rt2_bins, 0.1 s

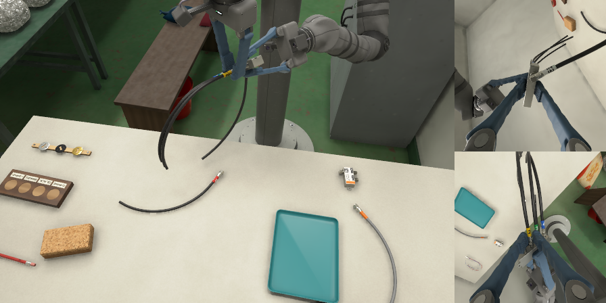R 667 -79 316, -4 2 -100, -66 -75 1, 11. L 634 -54 305, 75 -65 12, 48 41 -77, 16. Camera 1228 13 753, -61 -13 -78, -16 99 -4

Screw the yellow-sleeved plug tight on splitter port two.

0 128 128 128 129 129 128 240 128 128 128 128 128 128 255
